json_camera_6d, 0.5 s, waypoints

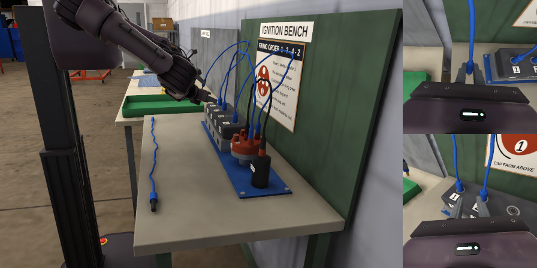R 47 -158 1275, 66 19 72, 68 27 -69, 32. L 9 -287 1509, 72 64 28, 6 34 -94, 15. Base. Camera 487, 0 -93 -37
{"right": {"position": [0.047, -0.158, 1.275], "rotation": [0.321, -0.946, -0.051, 0.676, 0.267, -0.687], "gripper": 0.032}, "left": {"position": [0.009, -0.287, 1.509], "rotation": [0.693, -0.692, -0.202, 0.062, 0.336, -0.940], "gripper": 0.015}, "base": [0.000, 0.000, 0.000]}

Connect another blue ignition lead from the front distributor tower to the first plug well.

{"right": {"position": [0.048, -0.097, 1.090], "rotation": [0.368, -0.930, -0.004, 0.619, 0.248, -0.745], "gripper": 0.032}, "left": {"position": [0.038, -0.227, 1.355], "rotation": [0.692, -0.686, -0.225, 0.012, 0.323, -0.946], "gripper": 0.000}, "base": [0.000, 0.000, 0.000]}
